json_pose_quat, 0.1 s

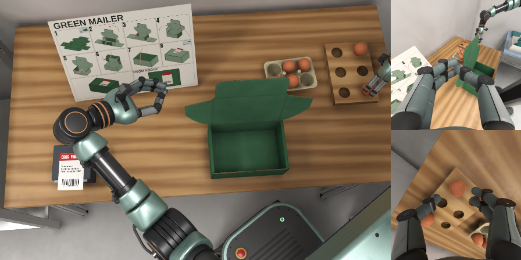R 330 -508 95, -1 0 -100, -20 98 0, 58, tips 0 -38 145, 12 37 147, -12 36 147. L 614 111 393, -5 -91 -41, -100 6 0, 0, tips 0 4 145, 12 -5 146, -12 -4 146. Base. Camera 264 276 1322, 23 -18 -96, -61 -79 0
{"right": {"position": [0.330, -0.508, 0.095], "rotation": [0.003, 0.099, -0.995, -0.002], "gripper": 0.058, "thumb": [0.000, -0.038, 0.145], "index": [0.012, 0.037, 0.147], "middle": [-0.012, 0.036, 0.147]}, "left": {"position": [0.614, 0.111, 0.393], "rotation": [0.396, 0.574, -0.611, 0.374], "gripper": 0.000, "thumb": [0.000, 0.004, 0.145], "index": [0.012, -0.005, 0.146], "middle": [-0.012, -0.004, 0.146]}, "base": [0.000, 0.000, 0.000]}

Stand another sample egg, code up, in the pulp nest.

{"right": {"position": [0.331, -0.508, 0.093], "rotation": [0.002, 0.098, -0.995, -0.002], "thumb": [0.000, -0.038, 0.146], "middle": [-0.012, 0.037, 0.147]}, "left": {"position": [0.614, 0.111, 0.394], "thumb": [0.000, 0.003, 0.144], "index": [0.012, -0.004, 0.146], "middle": [-0.012, -0.003, 0.145]}}
